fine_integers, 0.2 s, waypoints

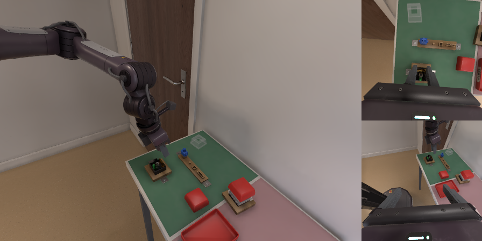R 358 -138 220, 12 75 -65, 99 -7 11, 110. L 496 205 90, 30 6 -95, 19 -98 0, 24. Camera 373 -240 529, 32 76 -56, 93 -37 2
35838,-13825,22037,-17708,-17366,-9119,11000,49629,20472,9007,-30596,-2925,-4820,2439

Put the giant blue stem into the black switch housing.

35963,-13807,22015,-17708,-17372,-9126,11000,54577,21453,9015,-30589,-2951,-4855,2439
